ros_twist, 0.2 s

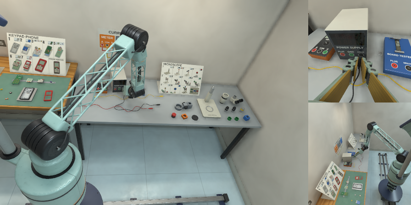R 901 25 782, 54 53 -65, 58 -80 -17, 11. Base. Camera -311 -485 1940, 72 13 -69, 34 -93 17

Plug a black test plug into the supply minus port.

twist: {linear: {x: 0.022, y: 0.001, z: 0.001}, angular: {x: 0.04, y: -0.02, z: -0.05}}
gripper: {position: 0.000}
cmd_vel: {linear: {x: 0.000, y: 0.000}, angular: {z: 0.00}}
